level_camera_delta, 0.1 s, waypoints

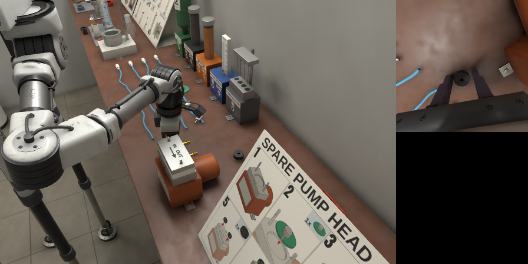R -105 648 694, -1 100 0, 0 0 -100, 42. Base. Camera 662, -4 66 75, 100 5 0

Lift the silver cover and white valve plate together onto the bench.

R500462497500520500500 B500500500
